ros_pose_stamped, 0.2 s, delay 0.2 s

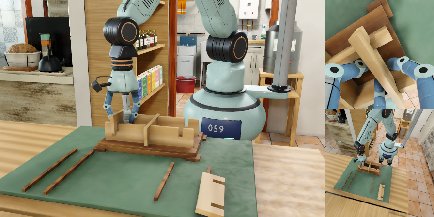R 401 -263 76, 0 0 -100, -86 -50 0, 26, tips 0 -21 146, 19 11 147, -18 10 146. Base. Camera 1211 52 358, -93 -23 -27, -24 97 0
pose: {position: {x: 0.4015, y: -0.2632, z: 0.0760}, orientation: {x: 0.867, y: -0.498, z: -0.002, w: 0.001}}
gripper: {position: 0.0264}
thumb: {thumb_x: 0.0000, thumb_y: -0.0211, thumb_z: 0.1463}
index: {index_x: 0.0187, index_y: 0.0110, index_z: 0.1466}
middle: {middle_x: -0.0181, middle_y: 0.0103, middle_z: 0.1460}
base: {forward: 0.0000, left: 0.0000, turn_left: 0.000}

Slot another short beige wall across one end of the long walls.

pose: {position: {x: 0.4016, y: -0.2632, z: 0.0953}, orientation: {x: 0.867, y: -0.498, z: -0.002, w: 0.001}}
thumb: {thumb_x: 0.0000, thumb_y: -0.0210, thumb_z: 0.1464}
index: {index_x: 0.0188, index_y: 0.0113, index_z: 0.1465}
middle: {middle_x: -0.0183, middle_y: 0.0105, middle_z: 0.1461}
base: {forward: 0.0001, left: 0.0000, turn_left: 0.000}
